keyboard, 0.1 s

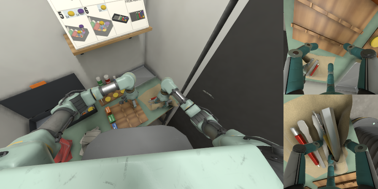R 161 711 411, 0 100 0, -43 0 -90, 48, tips 0 -32 147, 28 16 146, -28 16 147. L -70 633 378, 2 100 4, -99 1 11, 76, tips 0 46 147, 40 -23 147, -39 -23 147. Base. Head -5 55. Camera 1532, 0 82 57, 100 0 0

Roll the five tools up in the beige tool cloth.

R> x1 L> d3 f2 w4 i1 x19 thumb 0 -6 0 index -4 2 0 middle 3 2 0
